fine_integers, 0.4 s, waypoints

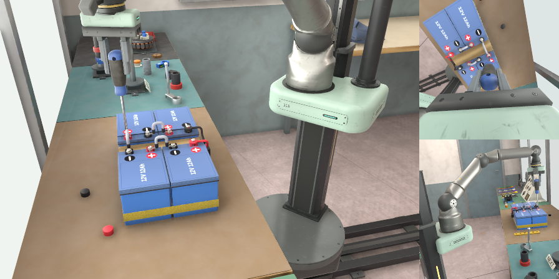R 620 -224 1050, 0 0 -100, 50 -87 0, 31. Camera 1133 392 1312, -70 -51 -50, -58 81 -1
61957,-22355,104976,30307,8134,-43,3142

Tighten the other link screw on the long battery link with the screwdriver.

61824,-22207,105024,23271,21155,-42,103
